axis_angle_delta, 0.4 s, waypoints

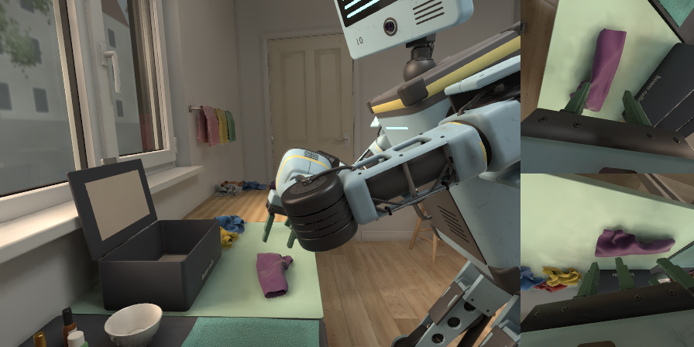R 430 -116 104, 51 23 -83, -42 91 -1, 30. L 460 16 105, 35 1 -94, 90 26 34, 59. Base. Camera 390 794 389, 14 -98 -14, -99 -13 -5

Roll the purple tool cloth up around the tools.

right position: 0.1 -0.1 -1.3; rotation: -0.08 0.15 0.99 15.7
left position: 1.0 -0.5 -1.1; rotation: 0.27 0.86 -0.43 6.6; gripper: 6.5
base: 0.0 0.0 0.0
